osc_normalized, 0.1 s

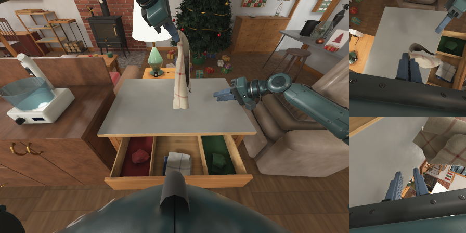R 566 -190 984, 42 73 -55, -9 63 77, 24. L 590 -5 1209, 42 -49 -76, -90 -14 -41, 2. Base. Head 0 45. Camera 111 0 1319, 71 0 -71, 0 -100 0

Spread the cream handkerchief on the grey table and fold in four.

[-0.043, 0.026, 0.020, -0.062, -0.096, 0.003, 0.57, 0.000, 0.000, 0.000, 0.000, 0.000, 0.000, 1.00, 0.000, 0.000, 0.000, 0.000, 0.000]
